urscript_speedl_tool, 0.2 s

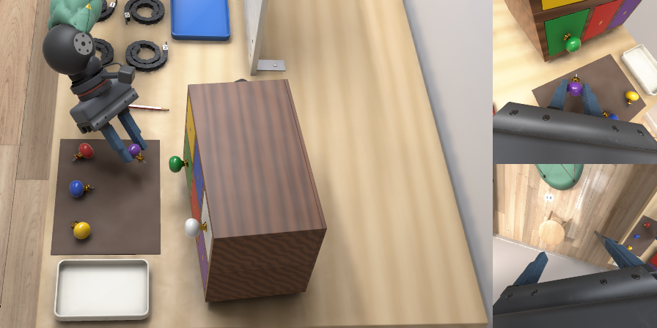R -583 822 759, 0 100 0, 79 0 61, 110. L -83 1160 889, 54 71 -44, -59 -5 -81, 28. Camera 1222, 8 80 60, 99 -10 0

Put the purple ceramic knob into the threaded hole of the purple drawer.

speedl(in_tool([-0.005, 0.003, 0.003, 0.00, 0.00, 0.00]), a=5) # right
rq_move(0) # right
speedl(in_tool([0.138, 0.146, 0.099, 0.41, 0.37, -0.89]), a=5) # left
rq_move(203) # left
